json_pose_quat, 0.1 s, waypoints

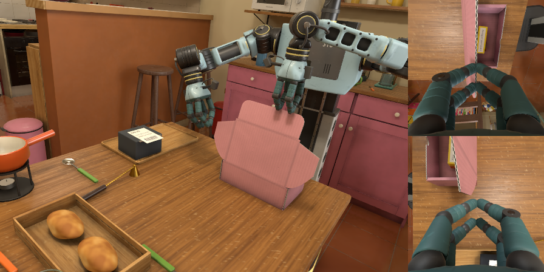R 527 -206 176, 3 42 -91, 100 -8 0, 0, tips 19 -4 131, 19 8 131, -19 6 131, -19 -6 131. L 498 37 289, 1 0 -100, -100 9 -1, 0, tips 19 5 130, 19 -5 129, -19 -5 129, -19 5 130. Base. Camera 1305 266 521, -79 -47 -39, -55 83 10
{"right": {"position": [0.527, -0.206, 0.176], "rotation": [0.147, -0.719, -0.661, -0.159], "gripper": 0.000, "thumb": [0.019, -0.004, 0.131], "index": [0.019, 0.008, 0.131], "middle": [-0.019, 0.006, 0.131], "ring": [-0.019, -0.006, 0.131]}, "left": {"position": [0.498, 0.037, 0.289], "rotation": [0.004, -0.676, 0.737, -0.003], "gripper": 0.000, "thumb": [0.019, 0.005, 0.130], "index": [0.019, -0.005, 0.129], "middle": [-0.019, -0.005, 0.129], "ring": [-0.019, 0.005, 0.130]}, "base": [0.000, 0.000, 0.000]}

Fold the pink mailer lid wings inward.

{"right": {"position": [0.529, -0.207, 0.175], "rotation": [0.145, -0.715, -0.665, -0.160], "thumb": [0.019, -0.002, 0.129], "index": [0.019, 0.003, 0.129], "middle": [-0.019, 0.003, 0.129], "ring": [-0.019, -0.003, 0.129]}, "left": {"position": [0.465, 0.041, 0.253], "rotation": [0.000, -0.676, 0.737, 0.002], "thumb": [0.019, -0.003, 0.128], "index": [0.019, 0.000, 0.128], "middle": [-0.019, 0.000, 0.128], "ring": [-0.019, 0.000, 0.127]}, "base": [0.000, 0.001, 0.001]}
